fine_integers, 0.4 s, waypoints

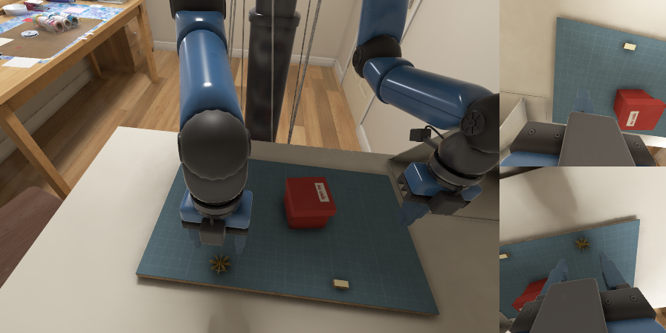R 655 -40 132, 0 0 -100, 1 -100 0, 62. L 556 306 140, 0 0 -100, 1 -100 0, 0. Base. Camera 849 11 537, -68 -3 -73, -12 99 6
65475,-3983,13158,31368,185,41,6168,55630,30626,14050,31378,196,-44,0,0,0,0

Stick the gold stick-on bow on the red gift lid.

65479,-3970,9843,31366,185,33,6168,55662,30644,10700,31377,199,-51,0,23,-4,-1
